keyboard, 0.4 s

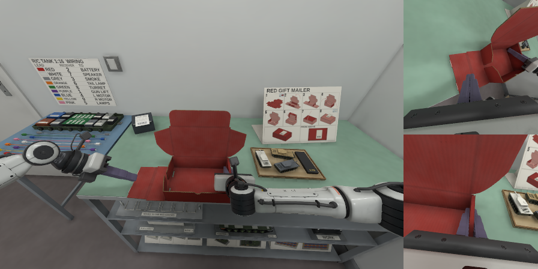R 112 506 401, 3 57 82, 100 1 -4, 9. L -263 464 333, 58 77 27, 81 -56 -18, 0. Base. Head 2 38. Camera 532, 0 61 79, 100 0 0

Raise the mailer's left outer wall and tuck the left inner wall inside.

R> d1 j3 x5 L> a48 f3 s26 k4 q1 l3 z5
